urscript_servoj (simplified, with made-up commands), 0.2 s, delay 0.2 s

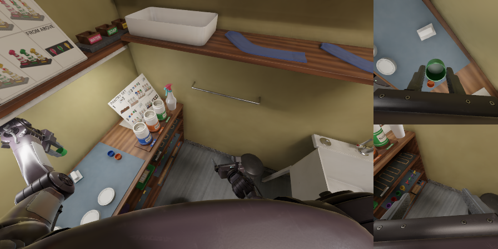R joints -14 63 -62 121 49 -33 42, 362 -238 986, 78 0 -62, 0 -100 0, 104. L joints 35 29 34 49 4 -94 58, 495 630 1040, 0 0 -100, 97 26 0, 41. Torso joints 946. Base. Head -7 53. Camera 129 -8 1649, 60 -7 -80, -12 -99 0
right: servoj([-0.2390, 1.0936, -1.0769, 2.1084, 0.8492, -0.5818, 0.7269])
right: rq_move(14)
left: servoj([0.6186, 0.5020, 0.5912, 0.8607, 0.0679, -1.6388, 1.0099])
left: rq_move(160)
set_torso([0.946])
set_base([0.000, 0.000, 0.0000])
set_head([-0.1199, 0.9188])

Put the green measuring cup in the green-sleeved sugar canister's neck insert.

right: servoj([-0.2341, 1.0968, -1.0724, 2.1030, 0.8338, -0.5840, 0.7420])
left: servoj([0.6225, 0.5006, 0.5839, 0.8552, 0.0681, -1.6347, 1.0123])
left: rq_move(167)
set_base([0.006, -0.004, -0.0171])
